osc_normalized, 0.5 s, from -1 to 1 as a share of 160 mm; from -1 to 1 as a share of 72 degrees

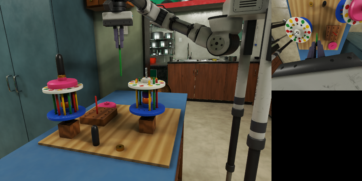R 641 193 1175, 0 0 -100, 97 25 0, 7. Base. Camera 351 862 1172, 31 -92 -25, -95 -31 -4

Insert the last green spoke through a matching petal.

[-0.474, 0.191, -0.016, 0.000, 0.000, 0.000, 1.00, 0.000, 0.000, 0.000]
